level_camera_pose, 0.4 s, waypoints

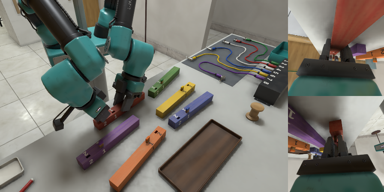R -130 437 430, 29 90 32, -74 0 67, 14. L -74 461 500, -32 88 -36, 74 0 -67, 30. Camera 489, 1 64 77, 100 -1 0
R468609358529590532426500567014 L482615375468588464574500433030

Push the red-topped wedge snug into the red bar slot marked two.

R469604359529590532426500567014 L482616375468588464574500433001
